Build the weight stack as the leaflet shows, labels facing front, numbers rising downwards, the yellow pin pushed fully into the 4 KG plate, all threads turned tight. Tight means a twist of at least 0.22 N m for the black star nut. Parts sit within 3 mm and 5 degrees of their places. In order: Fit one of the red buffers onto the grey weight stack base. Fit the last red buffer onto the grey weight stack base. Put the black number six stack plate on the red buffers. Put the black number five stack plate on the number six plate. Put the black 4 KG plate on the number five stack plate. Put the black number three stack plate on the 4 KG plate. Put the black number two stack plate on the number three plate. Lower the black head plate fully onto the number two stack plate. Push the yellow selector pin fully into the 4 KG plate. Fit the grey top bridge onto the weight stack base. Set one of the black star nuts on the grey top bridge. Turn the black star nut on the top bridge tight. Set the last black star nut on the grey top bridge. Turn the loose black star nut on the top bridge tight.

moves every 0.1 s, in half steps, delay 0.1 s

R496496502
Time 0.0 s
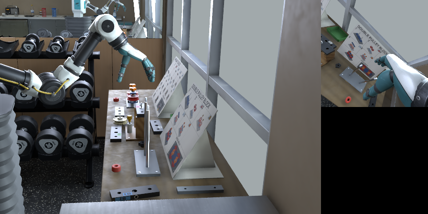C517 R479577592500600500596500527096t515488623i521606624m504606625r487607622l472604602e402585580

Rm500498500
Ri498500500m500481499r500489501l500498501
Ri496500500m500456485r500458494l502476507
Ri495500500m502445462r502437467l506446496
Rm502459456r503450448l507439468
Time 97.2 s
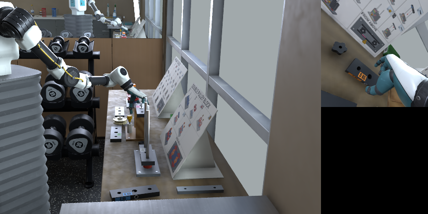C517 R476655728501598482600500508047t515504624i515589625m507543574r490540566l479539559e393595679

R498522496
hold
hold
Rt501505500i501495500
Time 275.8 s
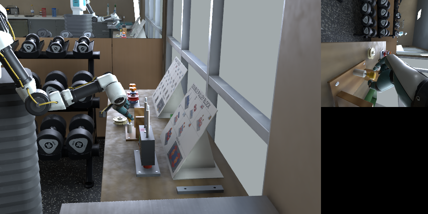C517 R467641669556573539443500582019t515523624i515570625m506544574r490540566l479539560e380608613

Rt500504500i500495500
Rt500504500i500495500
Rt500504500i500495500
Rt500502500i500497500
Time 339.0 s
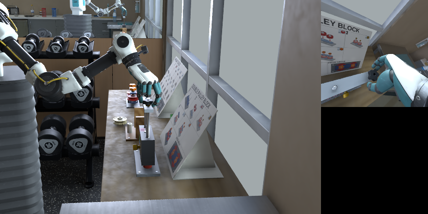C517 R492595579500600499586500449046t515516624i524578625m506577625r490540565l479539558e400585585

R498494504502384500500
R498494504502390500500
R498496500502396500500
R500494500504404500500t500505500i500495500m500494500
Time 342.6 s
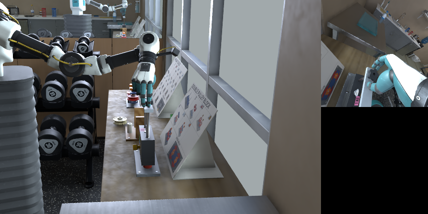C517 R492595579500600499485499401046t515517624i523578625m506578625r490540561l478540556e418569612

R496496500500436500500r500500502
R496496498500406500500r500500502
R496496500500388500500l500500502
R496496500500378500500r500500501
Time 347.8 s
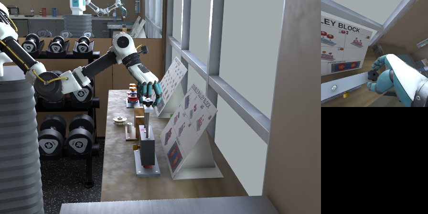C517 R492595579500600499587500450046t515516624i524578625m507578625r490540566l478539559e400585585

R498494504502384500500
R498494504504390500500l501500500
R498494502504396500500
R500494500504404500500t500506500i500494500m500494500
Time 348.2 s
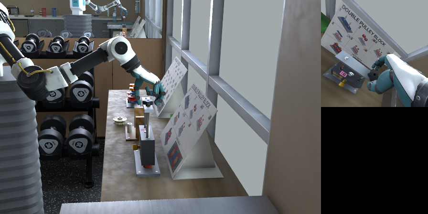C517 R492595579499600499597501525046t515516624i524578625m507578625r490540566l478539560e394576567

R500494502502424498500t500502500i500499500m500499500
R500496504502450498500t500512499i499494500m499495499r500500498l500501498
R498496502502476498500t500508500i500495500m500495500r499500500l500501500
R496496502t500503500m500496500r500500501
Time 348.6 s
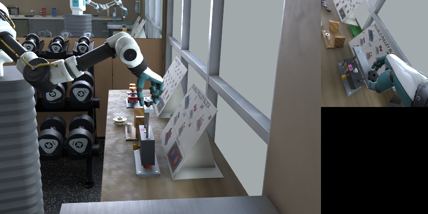C517 R492595579500600500572500570039t515521624i524574625m506575625r490540566l479539559e400570569

R496496502500500500500t500496500i500495500m500496500r500500501l500500501
Ri500496500m500496500
Rt500501500i500499500m500500501
R498496500500504500500t501515497i499495498m500495498r500500498l500500499
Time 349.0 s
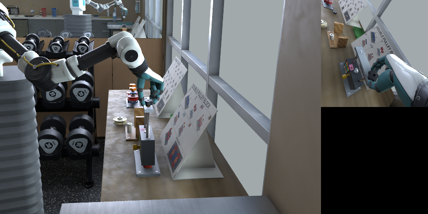C517 R492595579500600500569500572032t515521624i524567625m506569625r490540566l479540559e401569570

R496498498500530500500t502527493i498490497m499490496r500500497l500500497
R496496500500562500500t502528491i498488496m499488495r500500497l501500497
R496496502498586500500t501521494i499491497m500492497r500500497
R498496502500596500500t502521494i499489497r500500497l501501498
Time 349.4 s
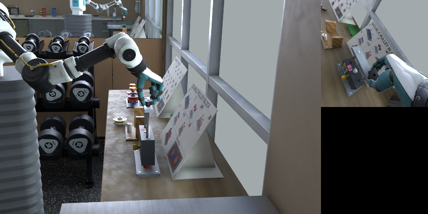C517 R492595579500600500581500559025t515527623i523566625m505566624r490540563l479540557e398571567

R498496502500604500500t502522493i498488497m500491497r500500497l500500498
R498496502500612500500t503525492i498487496m500489496r500500497l500500498
R498496502500618500500t503522493i498487496m500490497r500500497l500500498
R498496502500620500500t502520494i498488497l500501498
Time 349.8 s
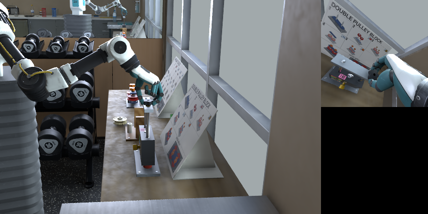C517 R492595579500600501600500495024t515527624i524566625m506567624r490540560l479540555e394579570

R498496502498622502500t502518495i498489497m500492498r500501498l500501498
R496496502498620502500t502517496i498490498m500493498l500501498
R496498502498620502500t502515496i498491498m500494498
R496498502500620502500t502514497i498493498m500495498r499501499l500501499
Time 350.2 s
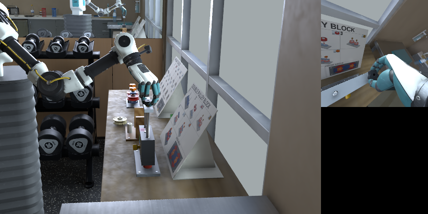C517 R492595579501600501567500425025t515526624i524565625m506566625r490541557l478541552e404585594

R496498504500608502500t502512497i498494498m500496499
R496498504500592502500t502510498i499495499m500497499
R494496504500564502500t501505499i500497499m500498499
R494496504500532502500t500499500i500499500m500499500r501500500
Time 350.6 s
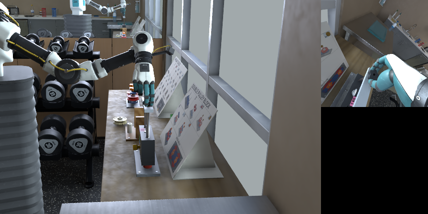C517 R492595579501600500501500400025t514526624i524566625m506567625r490542557l478542551e415573610

R496498502500510502500t500497500i500502500m500502500
Rt500496500i500504500m500504500
Rt500490500i500511500m500510500r500499502l500499501
Rt501492500i499512500m500510500r499499504l501497503
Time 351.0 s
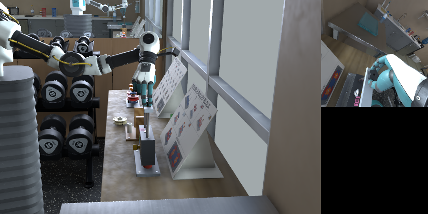C517 R492595579500600500486500401031t514523624i525569625m506569625r491542557l478542551e418569612

R496496502t501495500i499507500m500505500l500499503
Ri499501500r500500506l501499505
R496494500500496500500l500499504
R496494500500472500500r500500504l501499504
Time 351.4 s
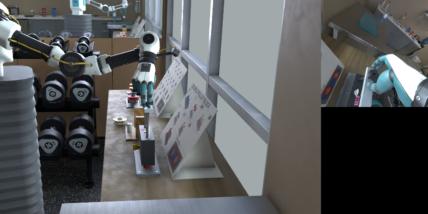C517 R492595579500600500486500401047t515516624i524579625m506578625r490540561l478540555e418569612

R496494500500444498500i500499500l500500502
R496496500500416498500r500500502l500500502
R496496500500398500500
R496496500500390500500
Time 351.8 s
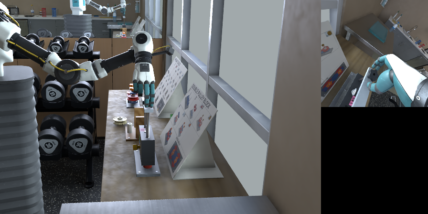C517 R492595579500600500518500402047t515516624i523577626m506577625r490540565l479539559e412578607

R498496502500386500500
R498496502500386498500
R498496504500386498500
R498496504500386500500
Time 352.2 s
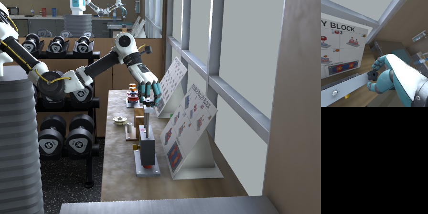C517 R492595579500600500580500439046t515516624i523577626m506577625r490540566l478539560e401585589

R498494504502388500500
R498494502502392500500
R498494502504396500500
R498496500504398500500
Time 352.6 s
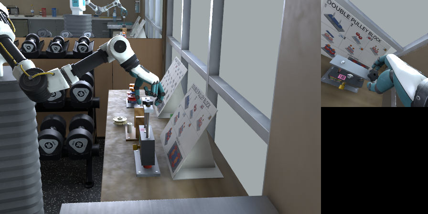C517 R492595579500600499600500509046t515516624i523577626m506577625r490540566l478539560e394578569

R500494500504400500500t500501500i500499500m500499500
R500494500502418498500t500512500i500489500m500489500
R500494504502442498500t500505500i500497500m500498500r500500499
R498496504500470500500t501515497i499492498m500494498r500500497l501501498
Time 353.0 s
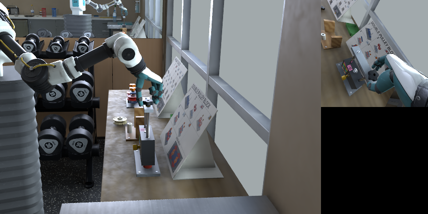C517 R492595579500600500574500567041t515518624i524574626m506575625r490540566l478539560e400570568

R496496502500488500500t500503500i500495500m500495500r499500500l501500500
Rt500498500i500496500m500496500r500500501
Ri501503501m500497501
Rt501510498i500497499m500498499r500500499l500500499
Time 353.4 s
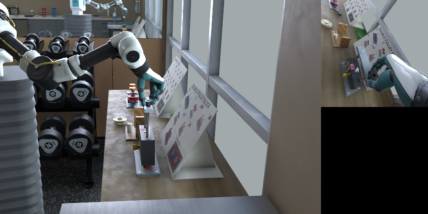C517 R492595579500600500564500577029t515524624i523568625m506569625r490540566l479539559e402568571

Rt502522495i499491498m500492497r500500497l500500498
R496498500500520500500t502526492i498488496m500490495l500500497
R498496502500550500500t501520494i499491497m500491496r500500497
R498496502500578500500t501521494m500491497r500500497l501501497
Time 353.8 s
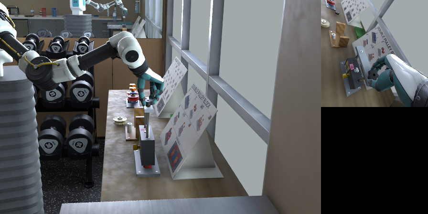C517 R492595579500600500570500571025t516527624i524566625m506567624r490540563l479539557e402569570

R498496502500592500500t501516495i499492498m500493498r500500497
R498496502500598500500t501514496i499494498m500494498r500500497l501501498
R498498502500608500500t502515496i498493498m500493498r500500497l500500498
R498498502500618500500t502519495i498490498m500490497l500500498
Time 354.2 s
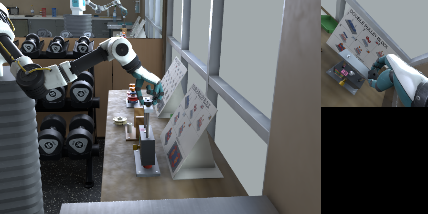C517 R492595579500600500598500519025t515527624i524567625m506567624r490540560l479540554e394575566

R498496502500624500500t503521494i498488498m500489497r500501498l500500498
R498498502500626500500t502520494i498488497l500501498
R498498502498626500500t502519494i498490497m500491497r499501499
R496498502498622502500t502517495i498492497m500493497r499501499
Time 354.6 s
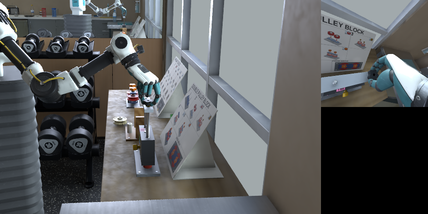C517 R492595579501600501581500442024t515527624i524566625m506566625r491541557l479541552e399585584

R496498502500622502500t502515496i499493498m500494498l500501499
R496498502500618502500t501513497i499494498m500495498r500501499
R496498504500602502500r500501499
R494496504500584504500t501510498i499495499m500496499
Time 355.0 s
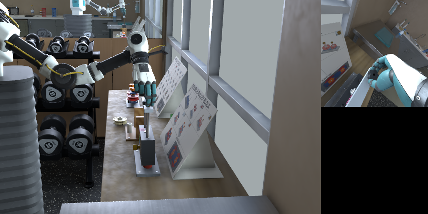C517 R492595579501600501516500401025t515526624i524566625m506567625r490542556l478542551e411579605

R494496502500550502500t501503500i500498500m500498500
R494496502500524502500t501499500i500501500m500501500r500499501
R494498502t500497500i500503500m500503500
Rt500495500i500505500m500505500
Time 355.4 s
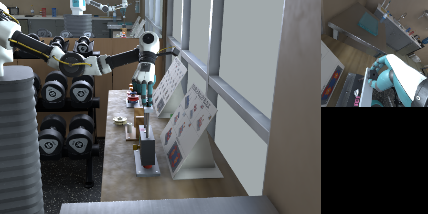C517 R492595579500600500486500401028t515525624i525568625m506568625r490542556l478542551e417569612

Rt500490500i499510500m500510500r500499504l500499501
Rt500493500i499510500m500507500l501498505
Ri499505500r500501505l500498504
Rr500500505l501498504
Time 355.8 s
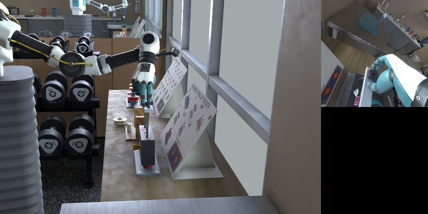C517 R491595579500600500485500401046t515517624i524578625m506577625r490541560l479540554e418569612

R498494502498484498500i500499500r500499505l500499505
R498494502498454498500i500499500
R496496500500422500500
R496496498500398500500
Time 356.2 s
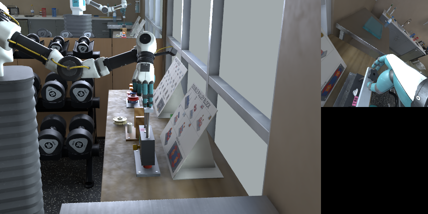C517 R492595579500600500503500400046t515516624i524578625m506577625r490540566l478539559e416573611

R496496500500384500500
R498496502500378500500
R498496502500374500500
R500496502500372500500
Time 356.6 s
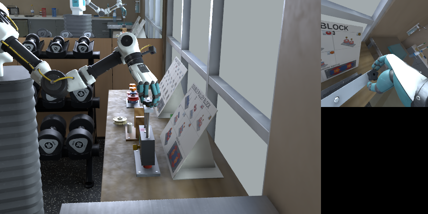C517 R492595579500600500572500430046t515516624i524577625m506577625r490540566l478539559e404585595

R498496504502374500500
R498494504502380500500
R498494504504386500500
R498494502504392498500
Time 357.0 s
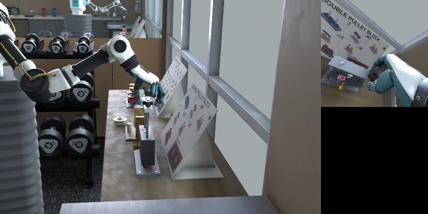C517 R492595579499600498600501505046t515516624i524577625m506577625r490540566l478539559e395580572

R500494502504396498500
R500494500502408498500t500509500i500491500m500491500
R500494502502432500500t500505500i500497500m500498500
R498496502502458500500t500502500i500498500m500498500
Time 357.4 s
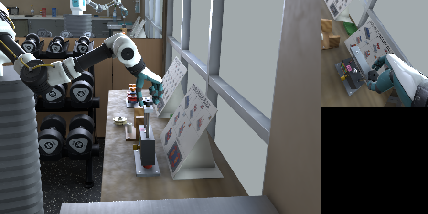C517 R492595579500600499576500565038t515520624i524573625m506573625r490540566l478539559e398571567

R496496502502480500500t500503500i500495500m500495500
Ri500495500m500495500
Rt500504500i500495500m500495500
Rt500501500i500499500m500499500
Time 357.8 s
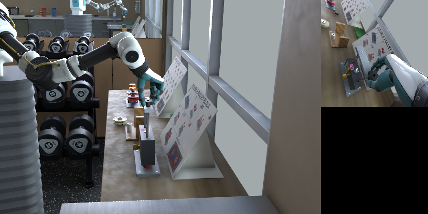C517 R492595579500600500567500574030t515523624i524568625m506569625r490540566l478539559e402569570

Rt501510498i499495499m500495498r500501499l501501499
R498496502498512500500t501514496i499493498m500493497r500500497l501501497
R498496502498542500500t501513497
R498496502500570500500t501514496i499494498m500494498r500500497l501500497
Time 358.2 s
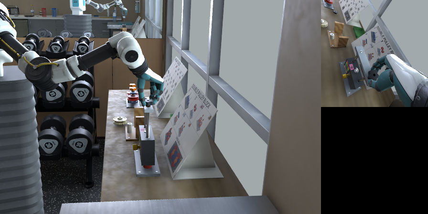C517 R492595579500600500571500571026t515525624i524566625m506567624r490540564l479540557e401569570

R496496502500590498500t501516496i499493498m500494498r500500497l500500498
R496496502500598498500r500500497l500500498
R498496502500608500500t502517496i499492498m500493498r500500497l500500498
R498496502502616500500t503518495i498491498m500491498r500500497l500501498
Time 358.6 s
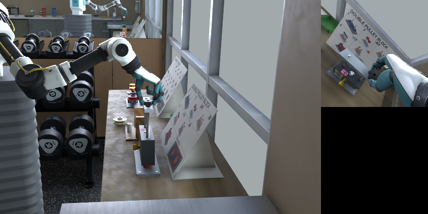C517 R492595579500600500598500520025t514527624i524566625m506567624r490540560l479540554e394575566

R498496502500620500500t503520494i498488497m500489497l500501498
R498496502500622500500t503519494i498489497r500501498l500501498
R498496502500622502500t502517495i499490497m500491497
R496496502500622502500t502516496i499491498m500493498l500501499
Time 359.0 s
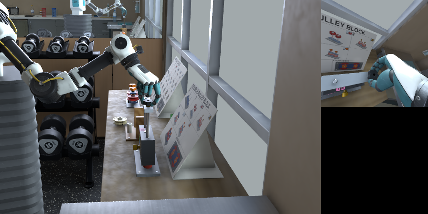C517 R492595579501600501583500444024t515526624i524566625m506566625r490541558l478541552e399585583

R496496502498622502500t502515496i498492498r499501499
R496496504498620502500t502514497i498493498m500494498
R496496504500606502500t502512497i498494498m500495498r500501499
R494496504500584502500t502509498i499495499m500496499
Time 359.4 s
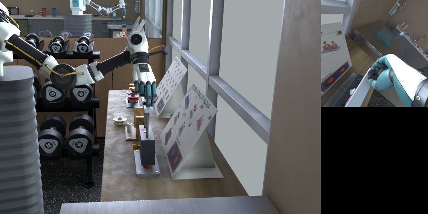C517 R492595579501600500518500402025t514526624i524566625m506566625r490541557l478542551e411580605

R494496504500552502500t501503500i500498500m500498500
R494496504500526502500t500499500i500501500m500501500
Rt500497500i500502500m500502500r500499500
Rt500495500i500504500m500504500
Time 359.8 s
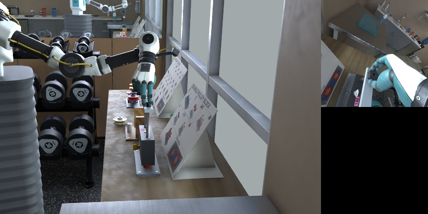C517 R492595579500600500486500401028t515525624i525567626m506568625r490542556l478542551e417569612

Rt500491500i500511500m500510500r500499502l500500502
Rt500493500i499511500m500510500r500499506l500499503
Rm500506500r500499505l500499503
Ri499501500m500501500l501498506
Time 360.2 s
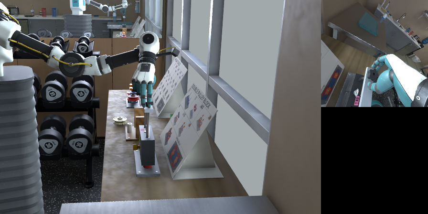C517 R492595579500600500486500401046t514517624i524578626m506578625r490540560l478541553e417569612

Ri500498500r500500502
R498496500r500500502
Rr500500502
Rr500500502l500500501
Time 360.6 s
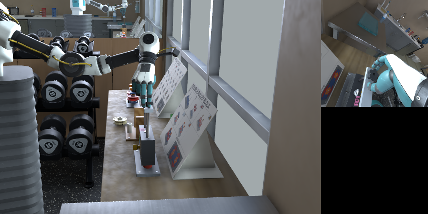C517 R492595579500600500486500401047t514516624i524577626m506578625r491540563l479539559e417569612

R496496500
Rr500500502
hold
R496496502500486500500
R496496502500458500500
R496496500500428500500
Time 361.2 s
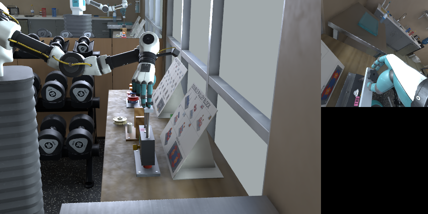C517 R492595579500600500488500401047t514516624i524577626m506578625r491540566l479539559e417570612

R496496500500402498500
R496496500500386498500
R496496500500376500500
R498494502500372500500
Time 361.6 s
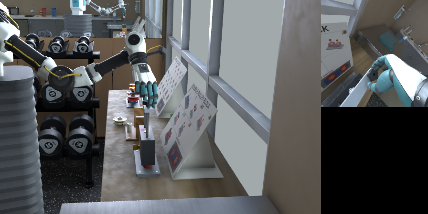C517 R492596579500600500545500411047t514516624i524577626m506578625r491540566l479539559e407583601

R500494502500372500500
R498496504500374500500
R498496504502382500500
R498494504504388500500
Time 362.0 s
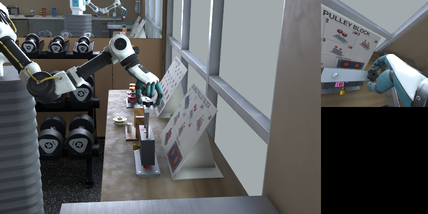C517 R492596578499600498597500475047t514516624i524577626m506578625r491540566l479539559e396583577

R498494502504394500500
R500494502504400498500
R500496502502406498500t501506500i500493500m500494500
R500494502502426498500t501503500i500498500m500498500
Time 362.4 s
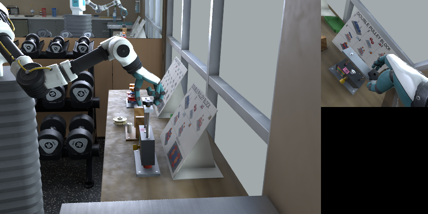C517 R491596579500600499590501544047t514516624i524577626m506578625r491540566l479539559e395573566

R498496504502450500500t501513498i499494499m500494498r499501498l500500499
R498496502502474500500t500504500i500494500m500495500r499500500l500499500
R496496502t500503500i500495500
Rt500496501i500496500m500497501r500500501l500500501
